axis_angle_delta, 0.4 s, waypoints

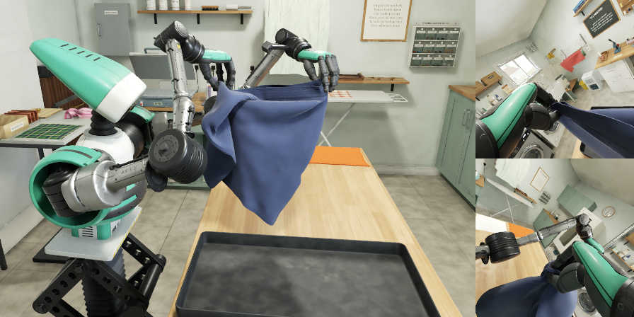R 347 110 659, 25 27 -93, 62 69 37, 2, tips 15 34 124, 21 50 125, 1 52 127, -13 48 122, -28 49 109. L 638 104 657, 31 -39 -87, -53 69 -50, 0, tips 17 -45 122, 22 -57 127, 4 -53 126, -13 -47 122, -28 -49 109. Base. Camera 485 -1014 879, -8 93 -37, 100 8 0

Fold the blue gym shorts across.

right position: 0.1 0.1 0.0; rotation: -0.98 0.20 -0.09 0.1; gripper: 0.0; thumb: 0.4 3.4 -1.6; index: -0.3 -2.0 -0.9; middle: 0.4 -1.2 -0.7; ring: 0.0 -0.1 0.0; little: 0.0 0.1 0.1
left position: 0.1 0.1 0.0; rotation: -0.95 -0.06 0.31 0.1; thumb: 0.2 -2.4 -1.2; index: -0.3 2.3 -1.0; middle: 0.1 0.9 -0.5; little: 0.0 0.0 0.0
base: -0.1 9.2 0.0
